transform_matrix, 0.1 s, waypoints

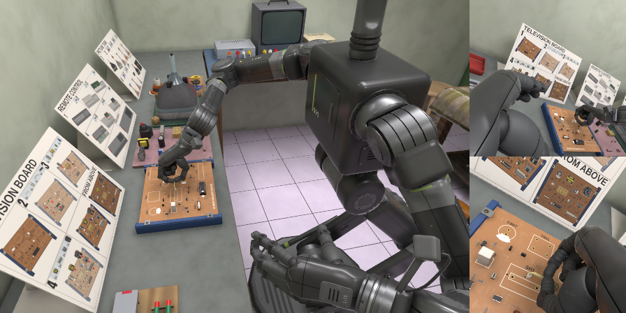R 503 -71 57, 1 17 -99, 100 -4 0, 0, tips 17 39 106, 19 51 108, 6 44 68, -10 41 61, -22 41 55. L 277 352 281, 9 -96 -27, -99 -8 -7, 96, tips 15 12 123, 21 -106 124, 4 -106 125, -13 -107 122, -28 -104 102. Base. Camera 414 658 685, -11 -79 -60, -99 15 -1
right matrix: 0.036 0.999 0.007 0.503 0.985 -0.036 0.169 -0.071 0.169 0.001 -0.986 0.057; gripper: 0.000; thumb: 0.017 0.039 0.106; index: 0.019 0.051 0.108; middle: 0.006 0.044 0.068; ring: -0.010 0.041 0.061; little: -0.022 0.041 0.055
left matrix: -0.047 -0.995 0.093 0.277 -0.271 -0.077 -0.960 0.352 0.961 -0.070 -0.266 0.281; gripper: 0.096; thumb: 0.015 0.012 0.123; index: 0.021 -0.106 0.124; middle: 0.004 -0.106 0.125; ring: -0.013 -0.107 0.122; little: -0.028 -0.104 0.102
base: 0.000 0.000 0.000

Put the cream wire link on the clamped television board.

right matrix: 0.034 0.999 0.010 0.504 0.990 -0.035 0.135 -0.060 0.135 0.005 -0.991 0.046; thumb: 0.017 0.041 0.105; index: 0.020 0.049 0.106; middle: 0.006 0.044 0.069; ring: -0.011 0.041 0.060; little: -0.021 0.041 0.055
left matrix: -0.046 -0.995 0.093 0.276 -0.271 -0.077 -0.959 0.351 0.961 -0.069 -0.266 0.281
